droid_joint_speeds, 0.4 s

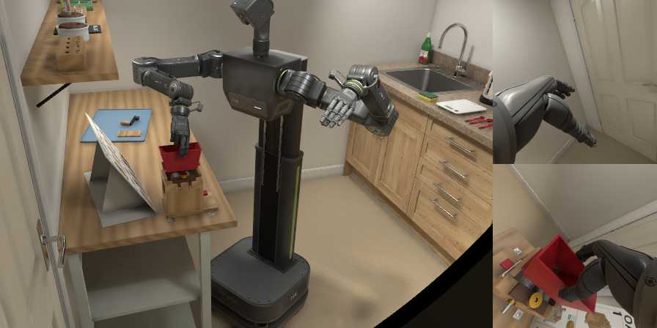R joints 91 29 -90 111 64 -61 27, 497 20 238, 18 -11 -98, 53 85 0, 55, tips 13 4 104, 20 71 105, 5 71 105, -8 34 48, -18 34 44. L joints 133 114 -89 118 84 -66 37, 390 502 450, 57 -25 -79, -79 -45 -42, 81, tips 13 10 103, 18 -89 104, 3 -90 105, -11 -90 102, -24 -88 86. Torso joints 807. Base. Camera 1412 1080 924, -68 -57 -47, -65 76 2

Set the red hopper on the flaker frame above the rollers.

[0.00, 0.02, 0.00, 0.01, 0.00, 0.00, -0.01, 0.51, 0.000, 0.000, 0.000, 0.000, 0.000, 0.000, 0.000, 0.000, 0.000, 0.000, 0.000, 0.000, 0.000, 0.000, 0.000, 0.00, 0.00, 0.00, 0.00, 0.00, 0.00, 0.00, 0.00, 0.000, 0.000, 0.000, 0.000, 0.000, 0.000, 0.000, 0.000, 0.000, 0.000, 0.000, 0.000, 0.000, 0.000, 0.000, 0.000, 0.000, 0.000, 0.000]
